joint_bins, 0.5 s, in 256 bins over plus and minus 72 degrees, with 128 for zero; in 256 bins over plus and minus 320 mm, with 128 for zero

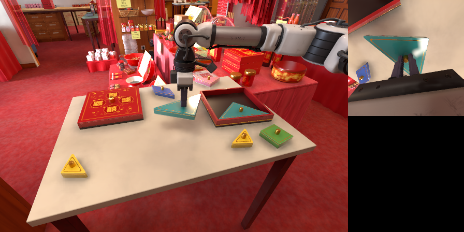R joints 14 93 -88 92 -87 92 -4, 707 292 113, 0 0 -100, -99 14 0, 14. Torso joints 619. Base. Camera 200 389 441, 79 -10 -61, -13 -99 -1

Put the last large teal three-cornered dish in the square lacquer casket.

147 125 130 125 125 130 32 1 129 128 128 128
